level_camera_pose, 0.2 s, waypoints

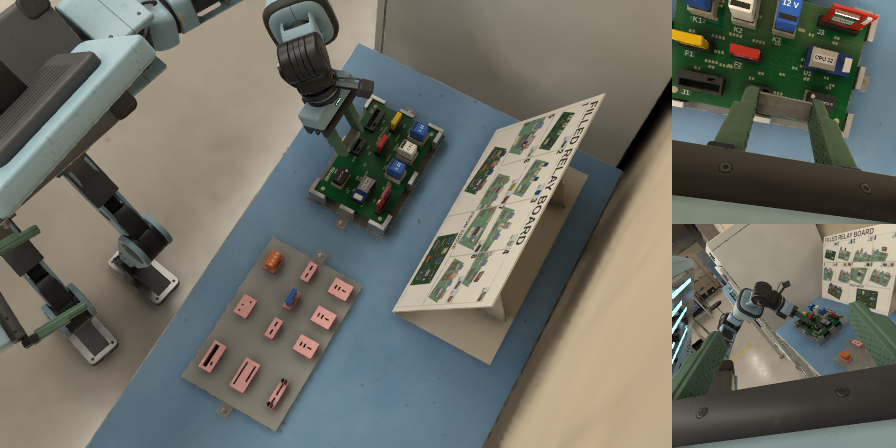R -375 1189 438, 81 7 58, 54 30 -79, 110. L 28 1491 804, 37 90 -22, -50 -1 -87, 44. Base. Camera 1591, 0 92 39, 100 0 0
R406797360581507558554530421110 L507873451537590478450499413044 B500500500

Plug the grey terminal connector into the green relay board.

L514873462537590478450499413036
